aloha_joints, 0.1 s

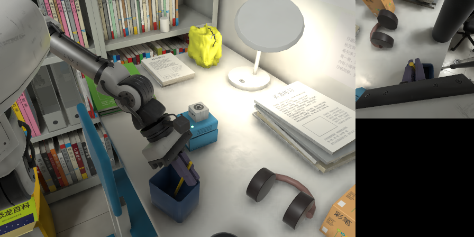R joints -44 118 95 145 -114 -27 -168, 452 -264 119, -16 -60 -79, -98 20 5, 6. Torso joints 548. Camera 53 -363 614, 75 24 -62, 29 -96 -2
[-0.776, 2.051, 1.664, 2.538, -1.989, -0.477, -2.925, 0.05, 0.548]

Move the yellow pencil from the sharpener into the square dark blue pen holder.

[-0.776, 2.051, 1.664, 2.538, -1.989, -0.477, -2.925, 0.32, 0.548]
